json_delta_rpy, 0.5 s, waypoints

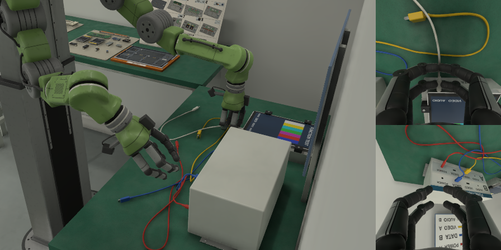R 541 -302 191, 62 25 -74, -37 93 0, 19, tips 18 -18 146, 18 17 146, -18 18 147, -18 -18 146. L 560 146 39, 2 0 -100, 1 100 0, 0, tips 18 6 132, 18 -6 131, -18 -8 131, -18 12 130. Base. Camera 859 -959 769, -32 78 -54, 91 40 3

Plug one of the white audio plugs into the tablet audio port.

{"right": {"position": {"x": -1.1, "y": 0.0, "z": 0.4}, "grip": 0.16, "thumb": {"thumb_x": 0.0, "thumb_y": -0.1, "thumb_z": 0.0}, "index": {"index_x": 0.0, "index_y": 0.4, "index_z": 0.1}, "middle": {"middle_x": 0.0, "middle_y": 0.4, "middle_z": 0.1}, "ring": {"ring_x": 0.0, "ring_y": -0.4, "ring_z": 0.1}}, "left": {"position": {"x": -1.2, "y": 0.1, "z": 0.3}, "rotation": {"roll": 0.1, "pitch": -0.1, "yaw": -0.1}, "grip": 0.16, "thumb": {"thumb_x": 0.0, "thumb_y": 12.6, "thumb_z": -1.2}, "index": {"index_x": 0.0, "index_y": -13.5, "index_z": -0.9}, "middle": {"middle_x": 0.0, "middle_y": -11.2, "middle_z": 0.1}, "ring": {"ring_x": 0.0, "ring_y": 6.5, "ring_z": 0.3}}, "base": {"forward": -0.3, "left": 0.0, "turn_left": 0.0}}
